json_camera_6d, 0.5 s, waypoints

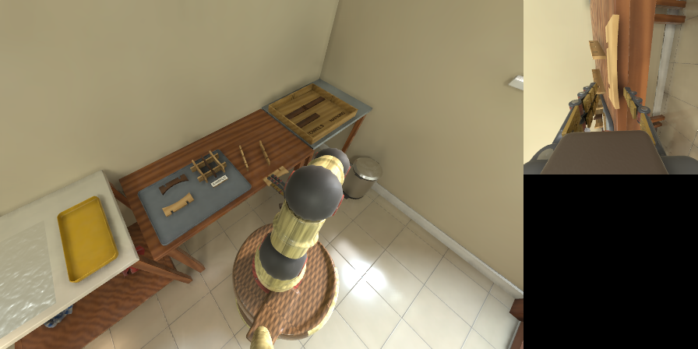R 66 44 1120, -60 -49 63, 15 70 69, 54. Base. Camera 965, 0 -57 -82
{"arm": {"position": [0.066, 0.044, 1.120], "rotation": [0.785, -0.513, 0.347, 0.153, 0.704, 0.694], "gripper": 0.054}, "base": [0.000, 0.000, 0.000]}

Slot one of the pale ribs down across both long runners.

{"arm": {"position": [0.065, 0.045, 1.119], "rotation": [0.785, -0.516, 0.343, 0.154, 0.699, 0.698], "gripper": 0.000}, "base": [0.000, 0.000, 0.000]}
